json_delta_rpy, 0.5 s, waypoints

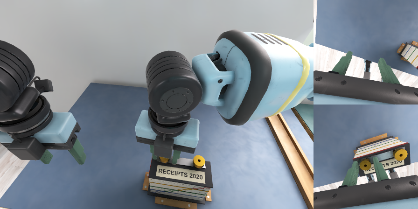R 395 -20 899, 1 0 -100, -23 -97 -1, 36. L 379 202 921, 0 -1 -100, -2 -100 1, 66. Base. Head 0 44. Camera 221 0 1234, 72 0 -69, 0 -100 0

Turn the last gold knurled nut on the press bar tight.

{"right": {"position": {"x": 1.1, "y": 0.2, "z": 0.3}, "rotation": {"roll": -0.5, "pitch": 0.0, "yaw": 66.1}}, "left": {"position": {"x": -0.1, "y": 0.1, "z": 0.4}}}
